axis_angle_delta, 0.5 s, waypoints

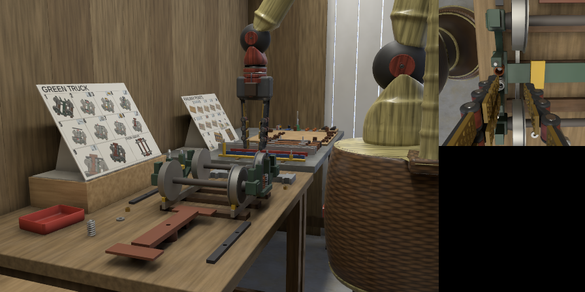R 396 5 192, 1 0 -100, 100 3 1, 32. Base. Camera 62 1103 364, 37 -92 -16, -93 -37 -1

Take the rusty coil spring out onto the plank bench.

position: -2.3 0.5 -2.8; rotation: 0.11 0.63 0.77 0.8
base: 0.0 0.0 0.0
